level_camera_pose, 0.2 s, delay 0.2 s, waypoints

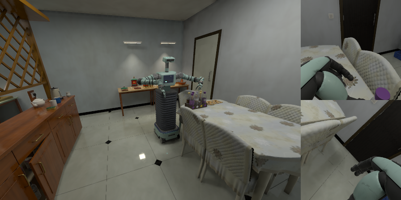R 153 423 1409, 0 100 1, 32 1 -95, 81, tips 13 -10 103, 18 89 104, 3 90 105. L 662 381 1564, -68 71 -20, -27 1 96, 27, tips 12 -12 104, 12 -66 105, 6 -37 62. Base. Camera 675, -1 31 95, 100 4 0
R538606602500600501532501405081t500500500i500500500m500500500 L666595641432571480473501596027t500500500i500500500m500500500 B500500500

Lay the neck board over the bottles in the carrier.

R538606602500600500532500405081 L691597641449580469447499585027 B500501500
